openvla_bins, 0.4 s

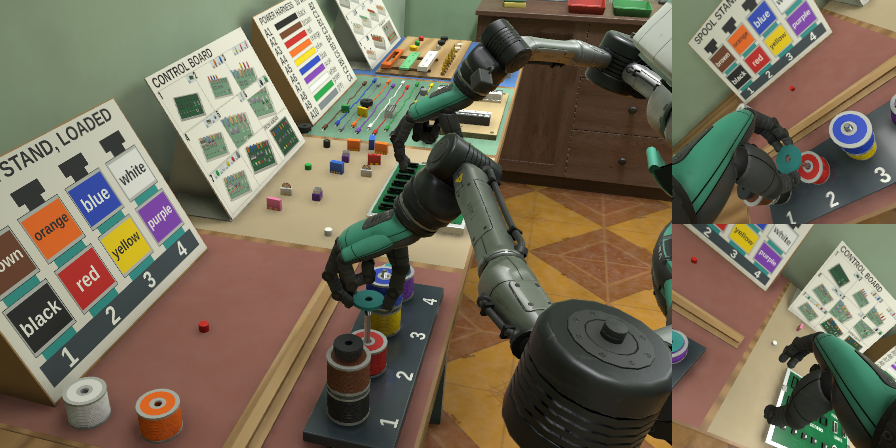R 149 -100 1175, 0 88 47, -95 -14 28, 61, tips 15 9 124, 23 85 125, 6 84 125, -10 40 66, -21 39 60. L 40 91 903, -1 89 46, 96 14 -25, 33, tips 15 -21 125, 24 -69 126, 6 -69 126, -10 -42 56, -22 -42 51. Base. Camera 1436, 0 -88 -47

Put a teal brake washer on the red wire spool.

128 128 128 128 128 128 161 128 128 128 128 128 128 128 128 128 128 128 128 128 128 128 128 133 131 128 128 128 48 128 128 128 128 128 128 128 128 128 128 128 128 128 128 128 128 128 128
